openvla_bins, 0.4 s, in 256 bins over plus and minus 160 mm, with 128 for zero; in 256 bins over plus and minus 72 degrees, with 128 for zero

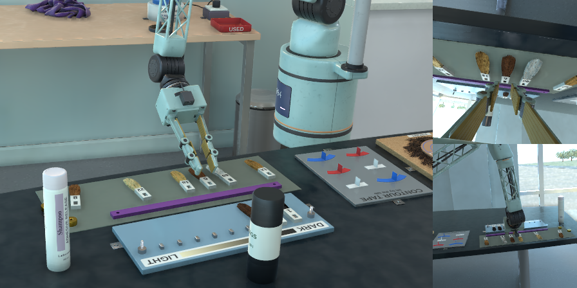R -33 53 1901, 34 81 -47, 90 -13 42, 33. Camera 839, 5 -92 -39

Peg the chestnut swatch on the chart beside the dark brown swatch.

127 132 130 128 128 128 48
